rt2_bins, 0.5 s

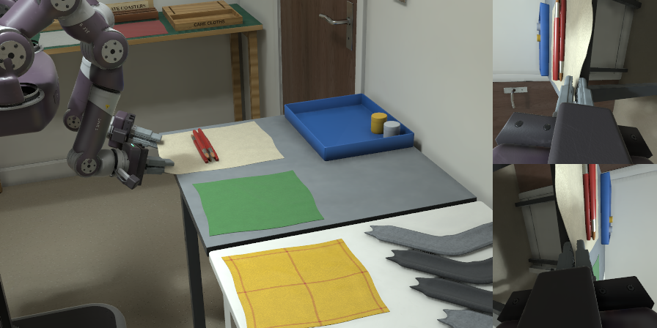R 385 -86 10, 90 28 -34, 32 10 94, 9. L 382 83 10, 89 -30 -34, -32 10 -94, 10. Base. Camera 204 -1672 766, 21 88 -43, 96 -26 -5

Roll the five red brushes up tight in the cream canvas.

0 127 128 126 128 128 128 255 127 128 125 128 128 129 255 128 128 128
